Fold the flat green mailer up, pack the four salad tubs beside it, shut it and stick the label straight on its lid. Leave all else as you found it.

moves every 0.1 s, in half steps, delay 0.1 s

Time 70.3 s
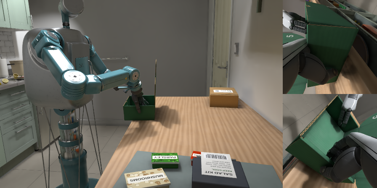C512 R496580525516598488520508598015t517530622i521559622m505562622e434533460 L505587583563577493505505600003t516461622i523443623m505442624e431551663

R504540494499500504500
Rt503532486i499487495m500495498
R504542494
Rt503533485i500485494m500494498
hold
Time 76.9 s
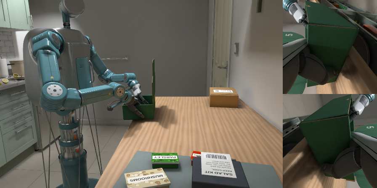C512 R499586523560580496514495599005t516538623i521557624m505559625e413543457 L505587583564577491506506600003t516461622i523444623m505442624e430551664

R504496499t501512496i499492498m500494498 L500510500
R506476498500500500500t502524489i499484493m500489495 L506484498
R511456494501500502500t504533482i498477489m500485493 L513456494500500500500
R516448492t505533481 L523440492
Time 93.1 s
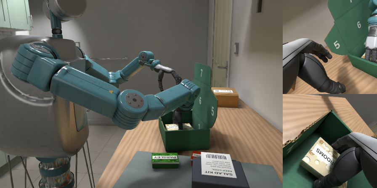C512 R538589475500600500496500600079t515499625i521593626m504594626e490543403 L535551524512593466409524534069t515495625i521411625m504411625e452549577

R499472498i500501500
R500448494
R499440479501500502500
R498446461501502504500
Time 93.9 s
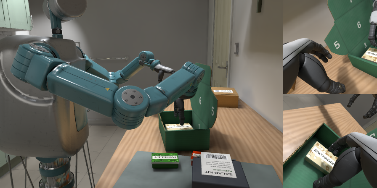C512 R536569460495600501499499600080t515499625i521594626m504594625e491538391 L535551524512593466409524534069t515495625i521411625m504411625e452549577

R476472401499504509500
R469482399499504509500
R462494399499504511500
R461504401501506510500e455498420
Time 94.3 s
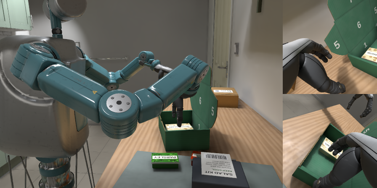C512 R530564438489599500502500600080t515499625i521594626m504594625e486537375 L535551524512593466409524534069t515495625i521411625m504411625e452549577

R460514404501506510500
R459526406499504511500
R458542413499504511500
R462550424499504509500
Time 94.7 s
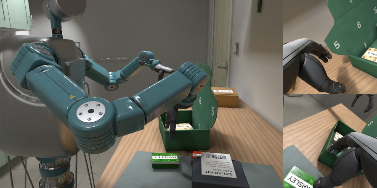C512 R521568417482598501506500600080t515499625i521594626m504594625e474538358 L535551524512593466409524534069t515495625i521411625m504411625e452549577

R476534453
hold
hold
hold
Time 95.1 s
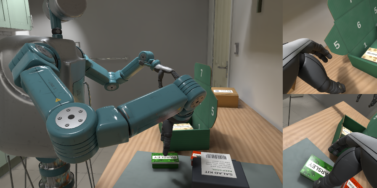C512 R517574409479598502508500600080t515499625i521594626m504594625e466539352 L535551524512593466409524534069t515495625i521411625m504411625e452549577

R501530497i500501500
R500558494t500504500i500498500m500499500
R499560496500498500500t500501500i500499500
R497546499t500503500i500498500
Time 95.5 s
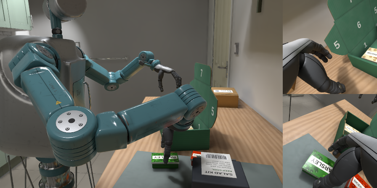C512 R517581408479598501507500600078t515501625i521594626m504594625e466541352 L535551524512593466409524534069t515495625i521411625m504411625e452549577

R496528501500500500500m500498500
R498512501t500507500i500494500m500493500
R500504500t500511500i500489500m500488500
Rt500511500i500489500m500488500
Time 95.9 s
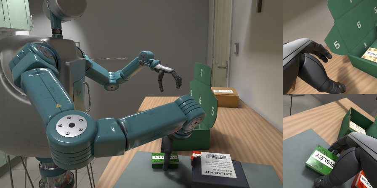C512 R516587409479598501507500600066t515507625i521588626m504588626e465543353 L535551524512593466409524534069t515495625i521411625m504411625e452549577

Rt500510500i500489500m500488500
Rt500499500i500497500m500499500
Rt500502500m500500499
Rt500507499i500498499m500500499
R500496500t500511499i499496499m500497499
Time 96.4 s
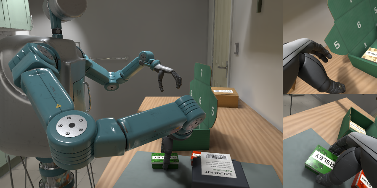C512 R516587409479598501507500600055t515511625i521581626m504581626e465543353 L535551524512593466409524534069t515495625i521411625m504411625e452549577

R501474504
R503450508500502500500t501510499i500493499m500494499
R504446513500514500500
R506454517500526500500i500493500
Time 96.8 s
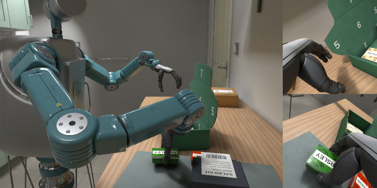C512 R517581409479598501507500600052t515514624i521581625m504581625e465542353 L535551524512593466409524534069t515495625i521411625m504411625e452549577

R508460523500534500500
R509462527502536499500
R509464528502536499500
R512468530500536500500
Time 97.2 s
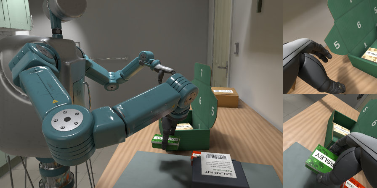C512 R518571415481598507533500594051t516514624i521580625m504580625e464539350 L535551524512593466409524534069t515495625i521411625m504411625e452549577

R514470531500536500500
R516472535500536500500
R516474537502536499500e513492506
R521476539502536499500
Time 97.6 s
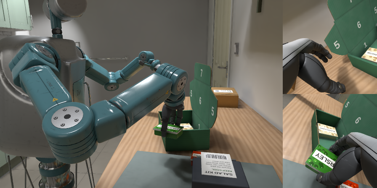C512 R521565421483598511554500584051t516514624i521580625m504580625e466538351 L535551524512593466409524534069t515495625i521411625m504411625e452549577

R526484546501536502500
R531492555500536500500
R530498551500536500500
R524500541500536500500
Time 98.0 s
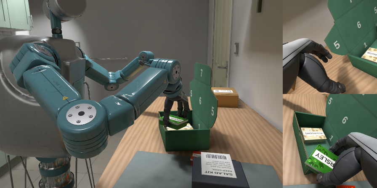C512 R527562431486598516575500566051t516514624i521580625m504580625e471538356 L535551524512593466409524534069t515495625i521411625m504411625e452549577

R518502534500536500500
R517504532500536500500t499510499
R517504532500536500500
R520506534500536500500
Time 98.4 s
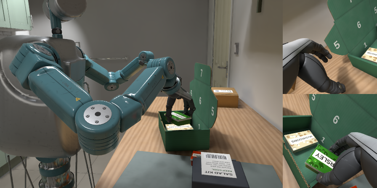C512 R532562440490598519590501544051t515514624i521580625m504580625e476541363 L535551524512593466409524534069t515495625i521411625m504411625e452549577

R520508535500536500500
R521508537499536498500
R521508539499534498500
R519506538500532500500
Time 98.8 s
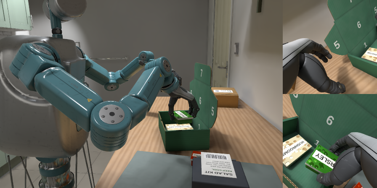C512 R536564447496598520598500518051t515514624i521580625m504580625e481544373 L535551524512593466409524534069t515495625i521411625m504411625e452549577

R512504523500522500500
hold
hold
hold
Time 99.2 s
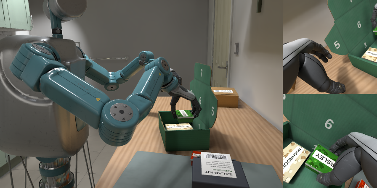C512 R539565453499598521600500502051t515514624i521580625m504580625e484545381 L535551524512593466409524534069t515495625i521411625m504411625e452549577

R498530501500498500500
R498560501500496500500
R500570500
R500564500e483520493
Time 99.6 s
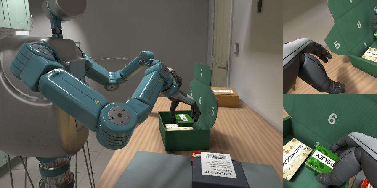C512 R539571453499598521600500504051t515514624i521580625m504580625e482548380 L535551524512593466409524534069t515495625i521411625m504411625e452549577

R500562500
R499556498
R499542498
R500526500t501508500i500495500m500496500
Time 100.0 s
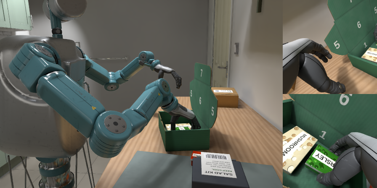C512 R539584453499598521600500504051t515514624i521580625m504580625e478552379 L535551524512593466409524534069t515495625i521411625m504411625e452549577

R501514502t500503500i500498500m500499500
R500506500t500499500i500501500m500501500
Rt500499500
Rt500498500i500502500m500502500
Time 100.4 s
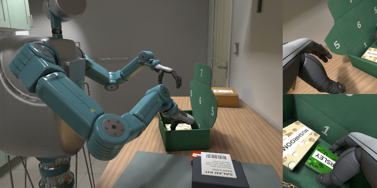C512 R539588453499598521600500504054t515512624i521581626m504581625e477554379 L535551524512593466409524534069t515495625i521411625m504411625e452549577

Rt500498500i500503500m500503500
Rt500494500i500506500m500506500
Rt500495500i500505500m500505500
hold
hold
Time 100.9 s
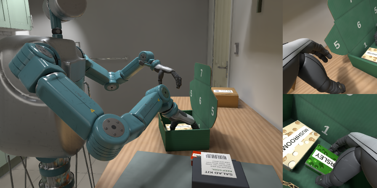C512 R539588453499598521600500504064t515507625i521586626m504586625e477554379 L535551524512593466409524534069t515495625i521411625m504411625e452549577

hold
R500496500
R500474500
R497448497t501497500i500503500m501503500
R489432487500504500500t501492500i500509500m501509500
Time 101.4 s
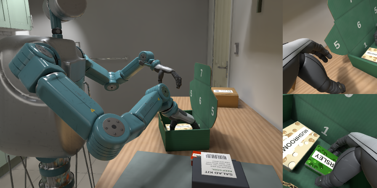C512 R539586453499598521600500504066t514506624i521587626m503587625e478553379 L535551524512593466409524534069t515495625i521411625m504411625e452549577

R480428477500510500500t500486500i500514500m500514500
R474426465500514500500t500486499m500514500e506472475
R475430449500518500500i500508499
R489448428501520502500
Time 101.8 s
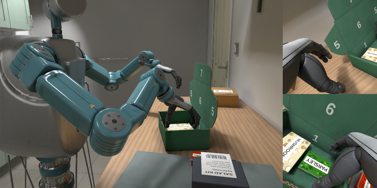C512 R535571448501598521600500498092t515493625i521601626m504600625e480548375 L535551524512593466409524534069t515495625i521411625m504411625e452549577

R506474410499522503500
R521498403498522501500
R530514406500520500500
R535524408500520500500
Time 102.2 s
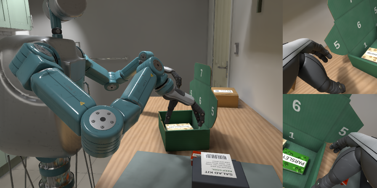C512 R536564430504598521598500482096t515490624i521604625m504604625e475544365 L535551524512593466409524534069t515495625i521411625m504411625e452548577

R538530410500522500500
R540538417500520500500e475494470
R539540428500516500500e482494478
R524528456498510501500
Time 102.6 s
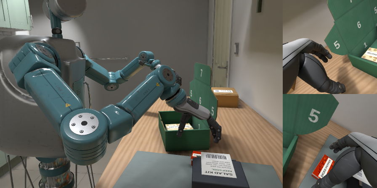C512 R545571409507598520594501466096t515490624i521604625m504604625e468543356 L535551524512593466409524534069t515495625i521411625m504411625e452549577

R508510485
hold
hold
hold
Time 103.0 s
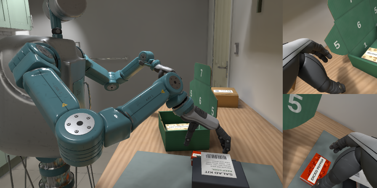C512 R547574405507598519593500463096t515490624i521604625m504604625e468543356 L535551524512593466409524534069t515495625i521411625m504411625e452549577

hold
R502528506500502500500
R503556509500504500500
R503560508500504500500
R501546504t500505501i500497501m500497500
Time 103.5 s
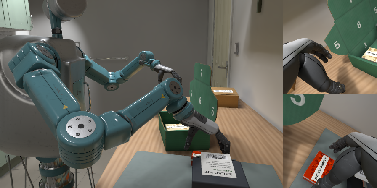C512 R547580406507598519592501462096t515490624i521604625m504604625e467546357 L535551524512593466409524534069t515495625i521411625m504411625e452549577

R501528502t500511501i500492501m500491500
R501514502t500514500i500489500m500488500
Rt500511500i500490500m500488500
Rt500510499i500491499m500488500
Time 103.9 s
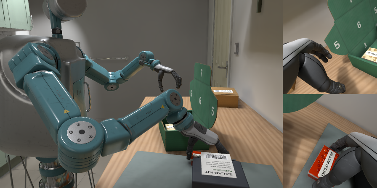C512 R547586407508598519592500461082t515500625i521596626m504596625e466548358 L535551524512593466409524534069t515495625i521411625m504411625e452549577

Rt500501500i500501500m500501500
Rt500505500i500499500m500501500
Rt500510501i500498501m500501500
Rt500511501i500494501m500497500
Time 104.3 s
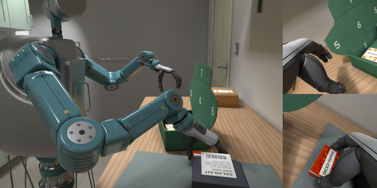C512 R547587407508598519592500461073t515504624i521593625m504593625e466549358 L535551524512593466409524534069t515495625i521411625m504411625e452549577

R500496500t500511500i500492500m500494499
R497474503m500494500
R494448513
R485432530500494500500t501510500
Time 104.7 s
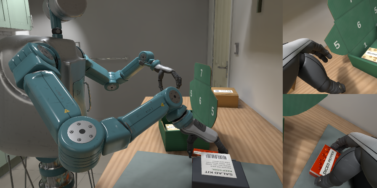C512 R547583407508598519592500461070t515506624i521591625m504591625e466548358 L535551524512593466409524534069t515495625i521411625m504411625e452549577

R475426551500486500500
R468428563500484500500e528482514
R466434570500484500500e535484522
R469444578500482500500e539490536
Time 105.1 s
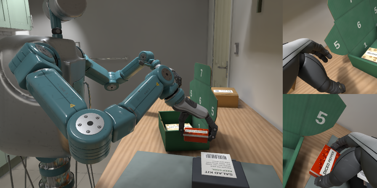C512 R540566420506598520596500471070t515506624i521591625m504591625e473544362 L535551524512593466409524534069t515495625i521411625m504411625e452549577

R472456587501482502500e541494548
R479474595501482502500
R486492599500484500500
R495506601500486500500
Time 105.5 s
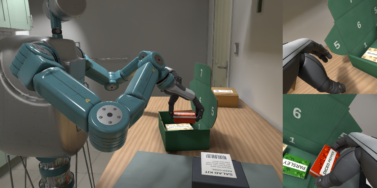C512 R536560438503598520598500482070t515506624i521590625m504591625e480543370 L535551524512593466409524534069t515495625i521411625m504411625e452548577

R502512601502486499500
R504514602502484499500
R509514602500482500500
R512514601500482500500e522492573
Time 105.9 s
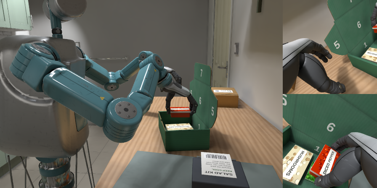C512 R536562460501598521600500494070t515506624i521590625m504591625e486545386 L535551524512593466409524534069t515495625i521411625m504411625e452549577

R512512595502484499500e518488568
R507508559
hold
hold
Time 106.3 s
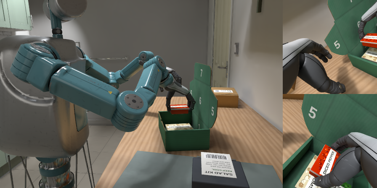C512 R538565476499598521600500503070t515506624i521590625m504591625e490543400 L535551524512593466409524534069t515495625i521411625m504411625e452549577

R501500497
R502504499
R500528500500504500500
R499554498500508500500
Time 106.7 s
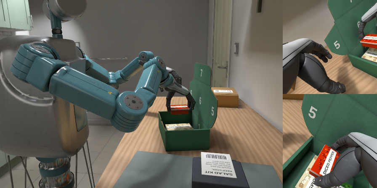C512 R538566476499598521600500502070t515506624i521590625m504591625e490544400 L535551524512593466409524534069t515495625i521411625m504411625e452549577

R500562500
R500556500
R500542500
R500528500t500507500i500496501m500497500
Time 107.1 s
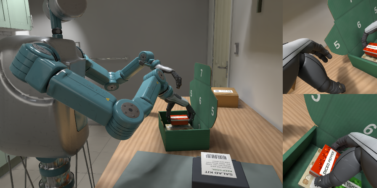C512 R538578476500598521600500499070t515506624i521590625m504591625e486549400 L535551524512593466409524534069t515495625i521411625m504411625e452549577

R500514500t500502500i500499500m500499500
Rt500499500i500501500m500501500
R500502500t500499500i500501500m500501500
Rt500499500i500502500m500502500
Rt500498500i500502500m500503500
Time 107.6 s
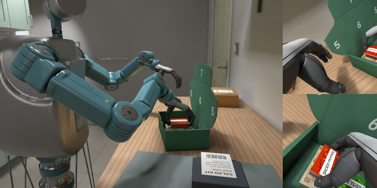C512 R538581476500598521600500499074t515504624i521593625m504593625e485551400 L535551524512593466409524534069t515495625i521411625m504411625e452549577

Rt500493500i500505500m500506500
Rt500492500i500505500
Rt500494500i500503500m500503500
Rt500498500
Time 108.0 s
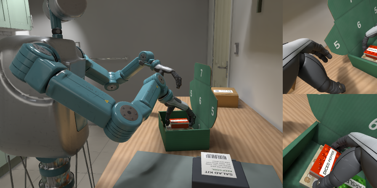C512 R538581476500598521600500499087t515496624i522598625m504598625e485551400 L535551524512593466409524534069t515495625i521411625m504411625e452549577

hold
R500494500
R497474499
R496452495t500503500i500497500m500497500
R492448482498500501500t500505500i500495500m500495500e512476485
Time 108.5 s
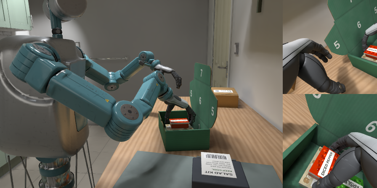C512 R538576475500598521600500499086t515496624i521597625m504598625e486549400 L535551524512593466409524534069t515495625i521411625m504411625e452549577

R482456464t500505500i500495500e507480470
R472462440496502501500t500501500i500499500m500499500e498490450
R465464421497502503500t500505501i500496501m500498500e491494435
R472466408497502503500t500501500i500498500m500498500e486492425
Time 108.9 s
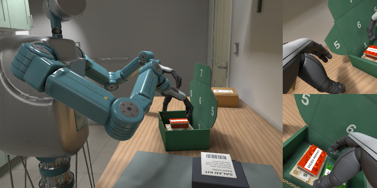C512 R532567463500598520600501498077t515501625i521593626m504594625e486547389 L535551524512593466409524534069t515495625i521411625m504411625e452549577

R484470400497502503500t500504500i500497500m500499500e481486418
R495474394495502504500t500506500i500496500m500498500
R505476393496502506500t500499500i500501500m500499500
R511478393496502506500
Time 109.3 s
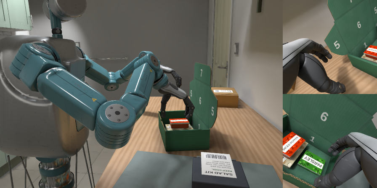C512 R530561444498598517600502497070t515506625i521589626m504592625e483544376 L535551524512593466409524534069t515495625i521411625m504411625e452549577

R515480394495502504500
R518480395497502503500
R520480394497502503500
R520482394495502504500
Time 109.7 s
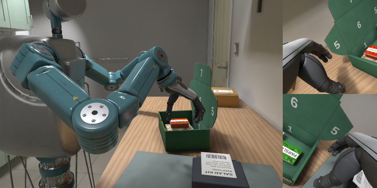C512 R533557421495599515600505495074t515502625i521591626m504591625e475539361 L535551524512593466409524534069t515495625i521411625m504411625e452549577

R520482394
R520480394497502503500
R520478394497502503500e467464458
R521478396496502501500e469464464
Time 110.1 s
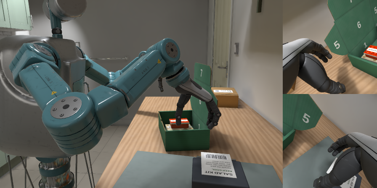C512 R538553398493599513600508494074t515502625i521591626m504591625e467533349 L535551524512593466409524534069t515495625i521411625m504411625e452549577

R521478396496504501500
R518478395495504504500
R518478395
R518476395496502501500
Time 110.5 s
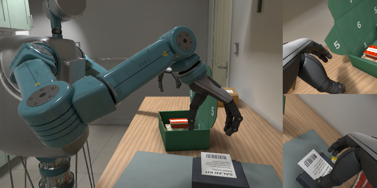C512 R542548375491599510599510492074t515502625i521591626m504591625e461526343 L535551524512593466409524534069t515495625i521411625m504411625e452548577

R519476403494502502500
R510486440
hold
R502500499
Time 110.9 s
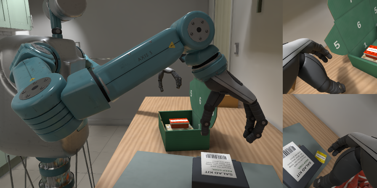C512 R544544359490599508599511491074t515502625i521591626m504591625e460522341 L535551524512593466409524534069t515495625i521411625m504411625e452548577

R501500502500500500500
hold
hold
R516504492499516498500i500501500m500501500
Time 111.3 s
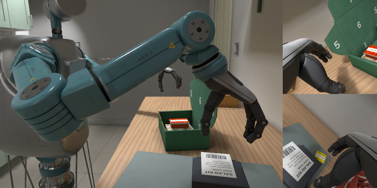C512 R544544359490599508599510491074t515502625i521591626m504591625e460522341 L535551524512593466409524534069t515495625i521411625m504411625e452549577

R533510485501532496500
R539514483501536496500
R535516486501538496500
R532516489500538494500
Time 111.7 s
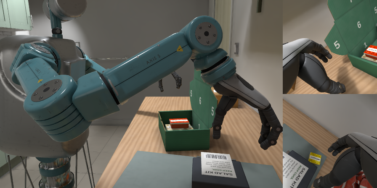C512 R551546356495599510595508470075t515502625i521592626m504592625e464524344 L535551524512593466409524534069t515495625i521411625m504411625e452548577

R531518492500536494500
R533520491500536494500
R533522491500538494500
R529526492501538496500
